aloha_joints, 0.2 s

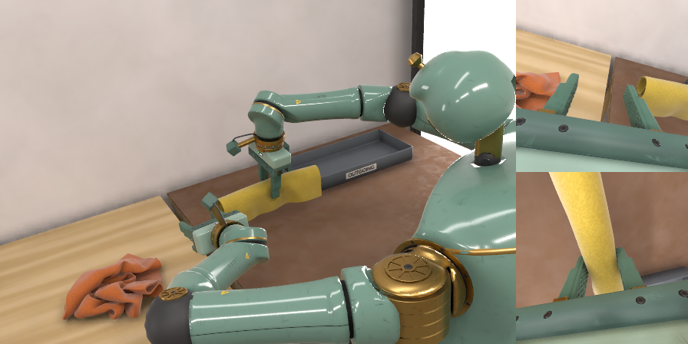R joints 110 8 -94 57 -125 107 -60, 653 -73 965, 16 -6 -99, 95 -27 17, 38. L joints 100 47 -104 115 14 -63 -65, 653 145 986, 95 -25 -21, -26 -97 0, 63. Torso joints 238. Base. Camera -225 802 1653, 64 -61 -46, -72 -68 -10
[1.745, 0.814, -1.807, 2.010, 0.242, -1.092, -1.141, 0.58, 1.923, 0.145, -1.637, 0.993, -2.184, 1.871, -1.045, 0.35, 0.238, 0.000, 0.000, 0.000]

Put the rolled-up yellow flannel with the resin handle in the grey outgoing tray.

[1.745, 0.814, -1.807, 2.010, 0.243, -1.093, -1.141, 0.58, 1.924, 0.145, -1.637, 0.995, -2.184, 1.871, -1.045, 0.26, 0.238, 0.000, 0.000, 0.024]
